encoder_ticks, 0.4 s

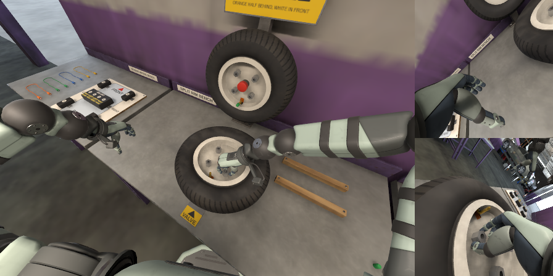R joints 126 19 37 114 4 -12 -79, 419 -9 104, 1 -1 -100, 10 100 -1, 13, tips 13 22 104, 13 57 106, 6 37 62, -9 34 55. L joints 169 81 29 125 69 5 -53, 431 362 198, 0 1 -100, -100 6 1, 70, tips 13 2 105, 18 -81 105, 3 -81 105, -10 -81 102. Torso joints 767. Base. Camera 130 14 636, 64 10 -76, 16 -99 0
3483,2261,2465,3350,2095,1917,1154,13,13,22,104,13,57,106,6,37,62,-9,34,55,3967,2964,2373,3468,2830,2100,1440,70,13,2,105,18,-81,105,3,-81,105,-10,-81,102,767,0,0,2048

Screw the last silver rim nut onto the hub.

3478,2265,2484,3365,2126,1973,1216,0,14,44,97,15,35,98,6,37,60,-9,34,53,3967,2962,2373,3466,2830,2098,1439,70,13,2,105,18,-80,106,3,-80,105,-10,-81,102,766,0,0,2048
